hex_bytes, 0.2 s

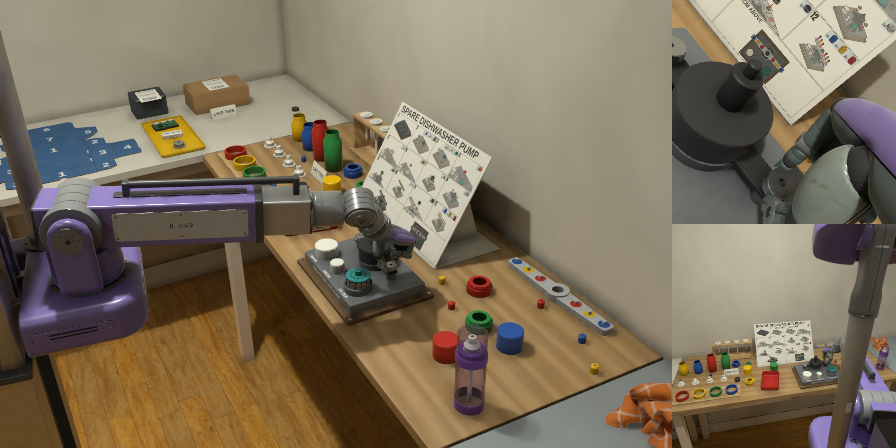R 81 941 1432, -2 100 0, 73 1 68, 3, tips 14 30 121, 16 64 123, 7 32 74, -8 28 67, -17 30 58. Base. Camera 1856, -2 50 87, 100 5 0

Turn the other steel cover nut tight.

80C80480181281CC94FFF8127FE7FA8008008008008067EE8008008007F38037FC800800800
